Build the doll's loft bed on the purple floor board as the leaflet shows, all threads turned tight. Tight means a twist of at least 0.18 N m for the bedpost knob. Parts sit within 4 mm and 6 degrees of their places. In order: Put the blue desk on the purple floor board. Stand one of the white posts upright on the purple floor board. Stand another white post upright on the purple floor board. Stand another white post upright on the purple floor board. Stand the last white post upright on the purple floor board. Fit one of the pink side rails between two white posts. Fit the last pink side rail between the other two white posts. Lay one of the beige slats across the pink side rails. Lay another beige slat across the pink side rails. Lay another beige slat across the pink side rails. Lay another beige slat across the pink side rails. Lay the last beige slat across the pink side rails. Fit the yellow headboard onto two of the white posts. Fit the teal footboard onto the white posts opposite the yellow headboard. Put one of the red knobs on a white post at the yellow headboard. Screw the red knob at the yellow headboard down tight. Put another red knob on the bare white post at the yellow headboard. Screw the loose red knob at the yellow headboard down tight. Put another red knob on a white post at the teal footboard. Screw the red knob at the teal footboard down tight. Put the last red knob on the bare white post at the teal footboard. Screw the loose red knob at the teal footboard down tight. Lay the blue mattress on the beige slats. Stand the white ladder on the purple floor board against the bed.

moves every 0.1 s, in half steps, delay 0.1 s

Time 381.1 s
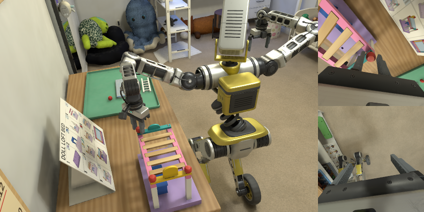C536 R642671623500600500597500523110e693628573 L463674454500600500417500556034e454630524

L500500500500388500500e498508499
L500500500500386500500e500500500
L500500500500386500500e501498502
L500502500500386500500e500502500
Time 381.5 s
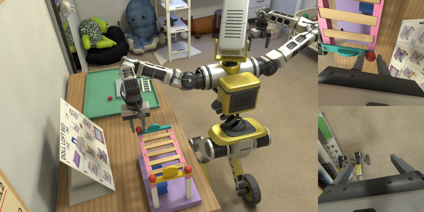C536 R642671623500600500597500523110e693628573 L463674454500600500403500474034e452633524

L500500500500386500500e501498498
L500500500500386500500e500500500
L500500500500388500500e500498500
L500500500500386500500e499502498
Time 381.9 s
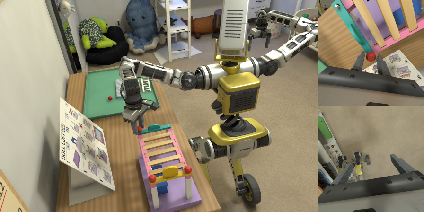C536 R642671623500600500597500523110e693628573 L463674454500600500457500409034e452633524

L500500500500386500500e500500500
L500500500500386500500e499502498
L500500500500386500500e501498502
L500500500500388500500e499500498
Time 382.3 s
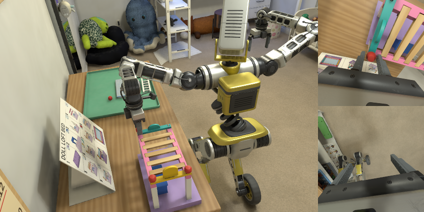C536 R642671623500600500597500523110e693628573 L463674454500600500541500409034e452633524

L500500500502388499500e501498502
L500500500500394500500
L500500500500434500500
hold
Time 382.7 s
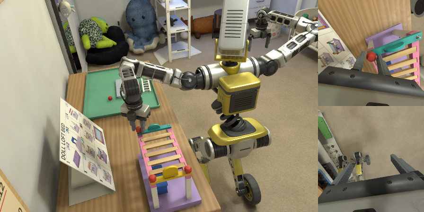C536 R642671623500600500597500523110e693628573 L463674454500600500595500470034e452634524

L500500500501496502500
hold
hold
L500500500500550500466
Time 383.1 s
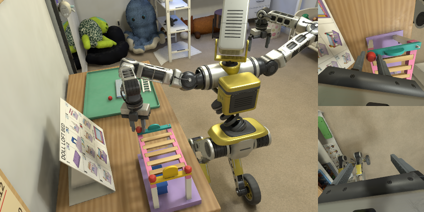C536 R642671623500600500597500523110e693628573 L463674454500600500598500480034e452635523

L500500500500598500500
L500500500500614500500
L498500501500616500500
L498500501500616500500
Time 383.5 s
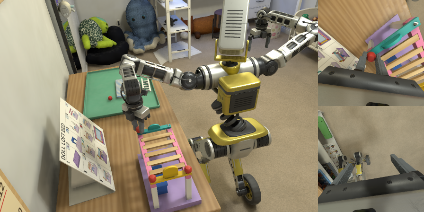C536 R642671623500600500597500523110e693628573 L463674454500600500571500430025e453630524

L500500500500616500500
L500500500500616500500e527454507
L500500500500616500500
L500500500500616500500
